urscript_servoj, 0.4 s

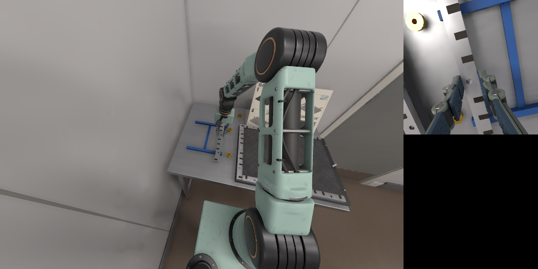R joints -9 43 9 99 -10 39 24, 523 142 66, -1 -1 -100, 0 100 -1, 26. Torso joints 435. Base. Head 12 52. Camera -5 151 714, 60 13 -79, 21 -98 0
servoj([-0.1641, 0.7561, 0.1575, 1.7222, -0.1761, 0.6871, 0.4169])
rq_move(207)
set_torso([0.435])
set_base([0.000, 0.000, 0.0000])
set_head([0.2103, 0.9083])

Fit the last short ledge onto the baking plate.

servoj([-0.0356, 0.5837, 0.1724, 1.8586, -0.1516, 0.7173, 0.2948])
rq_move(252)
set_base([0.000, 0.000, 0.0001])
